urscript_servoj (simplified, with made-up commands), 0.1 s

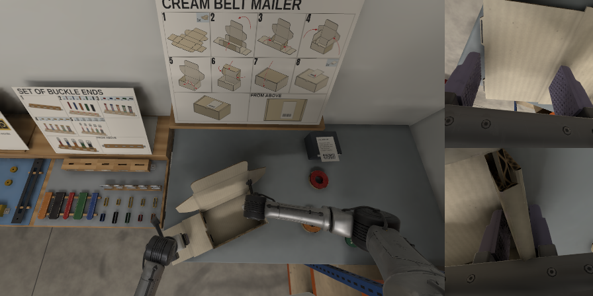R joints 17 33 -77 103 18 -87 57, 268 -160 33, 6 -22 -97, 26 -94 23, 26. L joints -31 13 -18 113 3 -79 37, 174 181 31, 1 -4 -100, 26 -96 4, 82. Torso joints 584. Base. Head -8 69. Camera 216 -8 887, 36 -5 -93, -14 -99 0
right: servoj([0.3045, 0.5701, -1.3416, 1.7988, 0.3069, -1.5189, 0.9986])
right: rq_move(185)
left: servoj([-0.5345, 0.2191, -0.3212, 1.9733, 0.0471, -1.3724, 0.6420])
left: rq_move(34)
set_torso([0.584])
set_base([0.000, 0.000, 0.0000])
set_head([-0.1398, 1.2000])

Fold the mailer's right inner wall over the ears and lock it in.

right: servoj([0.3029, 0.5793, -1.3455, 1.8031, 0.3045, -1.5028, 0.9856])
right: rq_move(212)
left: servoj([-0.5364, 0.2188, -0.3227, 1.9763, 0.0454, -1.3742, 0.6421])
set_torso([0.583])
set_base([0.000, 0.000, 0.0002])
